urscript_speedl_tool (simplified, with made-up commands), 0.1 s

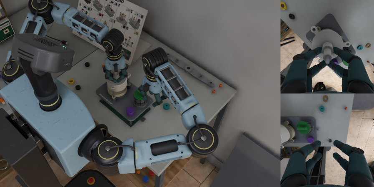R 47 970 690, 0 100 0, 73 0 -68, 30, tips 18 -23 131, 19 23 131, -19 23 131, -19 -23 131. L -107 1026 839, 0 100 0, 99 0 15, 21, tips 19 19 130, 19 -18 131, -19 -6 127, -19 5 127. Base. Camera 1230, 0 81 59, 100 0 0

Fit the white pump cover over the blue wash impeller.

right: speedl(in_tool([0.000, 0.000, 0.000, 0.00, 0.00, 0.00]), a=5)
right: rq_move(186)
right: set_thumb([0.000, 0.000, 0.000])
right: set_index([0.000, 0.000, 0.000])
right: set_middle([0.000, 0.000, 0.000])
right: set_ring([0.000, 0.000, 0.000])
left: speedl(in_tool([0.005, 0.001, 0.026, 0.00, 0.00, -0.05]), a=5)
left: rq_move(240)
left: set_thumb([0.000, 0.000, 0.000])
left: set_index([0.000, 0.000, 0.000])
left: set_middle([0.000, 0.000, 0.000])
left: set_ring([0.000, 0.000, 0.000])
set_base([0.000, 0.000, 0.00])
